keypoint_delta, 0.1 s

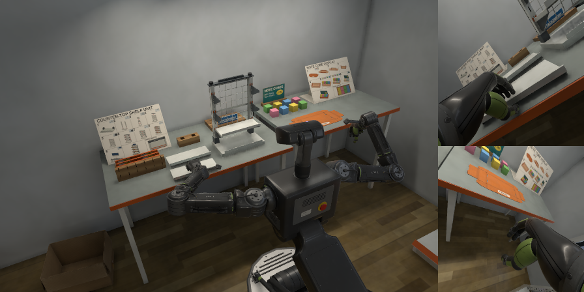R 713 931 1473, 1 100 8, 11 -8 99, 42, tips 15 18 124, 24 75 125, 6 75 125, -10 40 66, -21 39 59. L -207 1030 1369, -17 88 44, 32 47 -82, 24, tips 15 -27 125, 21 -67 125, 4 -67 125, -12 -67 122, -27 -68 110. Base. Camera 1798, -4 53 85, 100 7 0

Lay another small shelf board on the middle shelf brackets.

R500500500500500500500500500t500499500m500501500r500500500l500500500 L501501500497497503500501496t500496500i500503500m500502500r500502500l500503500 B500500500
